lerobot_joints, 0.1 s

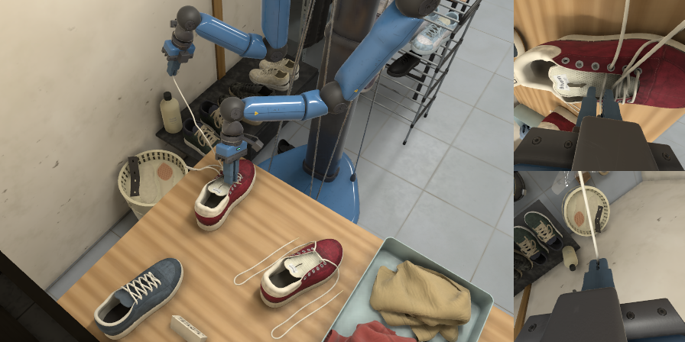R joints 45 -9 135 -2 -105 -112, 314 -462 986, 22 -28 -93, 88 -36 32, 3. L joints -43 22 79 -26 -91 -55, 528 -63 905, 41 23 -89, -91 12 -39, 13. Torso joints 739. Base. Camera 1162 424 2039, -50 -31 -81, -55 84 2
{"right_j1.pos": 44.9, "right_j2.pos": -8.9, "right_j3.pos": 134.6, "right_j4.pos": -2.5, "right_j5.pos": -104.8, "right_j6.pos": -112.3, "right_grip.pos": 3, "left_j1.pos": -42.6, "left_j2.pos": 21.5, "left_j3.pos": 79.2, "left_j4.pos": -26.2, "left_j5.pos": -91.2, "left_j6.pos": -54.5, "left_grip.pos": 14, "t1.pos": 739.2, "forward.pos": 0.0, "left.pos": 0.0, "turn_left.pos": 0.0}

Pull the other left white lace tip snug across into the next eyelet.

{"right_j1.pos": 45.0, "right_j2.pos": -8.9, "right_j3.pos": 134.6, "right_j4.pos": -2.5, "right_j5.pos": -104.8, "right_j6.pos": -112.3, "right_grip.pos": 0, "left_j1.pos": -42.2, "left_j2.pos": 20.2, "left_j3.pos": 81.4, "left_j4.pos": -24.5, "left_j5.pos": -89.5, "left_j6.pos": -55.4, "left_grip.pos": 14, "t1.pos": 739.2, "forward.pos": 0.0, "left.pos": 0.1, "turn_left.pos": 0.0}
